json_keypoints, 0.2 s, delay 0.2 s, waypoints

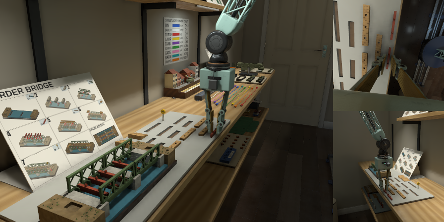R 772 -11 44, 0 0 -100, -100 1 0, 21. Camera 490 1019 430, 42 -86 -29, -90 -44 0
{"arm": {"points": [771.6, -11.3, 163.9, 792.2, -11.7, 43.9, 751.3, -11.2, 43.9]}}

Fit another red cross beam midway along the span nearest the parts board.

{"arm": {"points": [771.7, -11.4, 163.9, 781.8, -11.6, 43.9, 761.8, -11.4, 43.9]}}
